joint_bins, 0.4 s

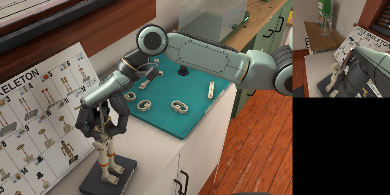R joints -25 6 102 24 -72 -4, 503 334 166, -19 30 -94, 81 59 2, 8, tips 22 36 129, 24 73 131, 8 54 76, -14 51 67. Torso joints 748. Camera 165 718 694, 38 -68 -63, -87 -49 0

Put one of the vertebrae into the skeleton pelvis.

130 130 134 129 120 129 25 128 125 128 127 131 128 128 128 128 128 128 128 128
